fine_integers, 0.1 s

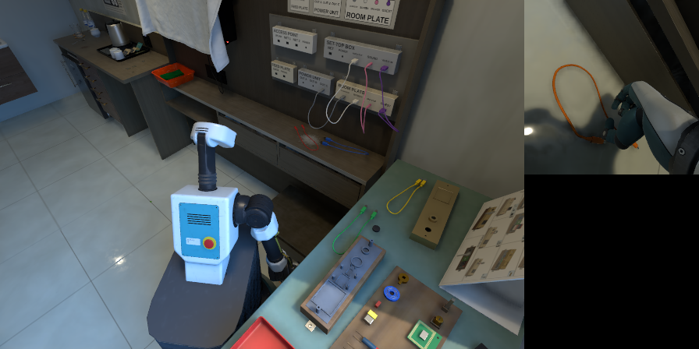R 293 -305 32, -12 -7 -99, 94 -34 -9, 9, tips 18 29 106, 18 64 108, 6 43 74, -10 40 66, -21 39 60. Base. Camera -501 -353 1643, 71 16 -68, 15 -99 -7
29346,-30532,3225,-25516,-18002,2209,936,1785,2926,10586,1779,6384,10756,635,4341,7438,-980,4023,6599,-2148,3909,5992,0,0,0

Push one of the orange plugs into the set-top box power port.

28293,-30390,2875,-25556,-17437,2384,953,1790,2917,10587,1776,6390,10750,632,4347,7448,-983,4009,6620,-2115,3915,6010,-1,-11,7
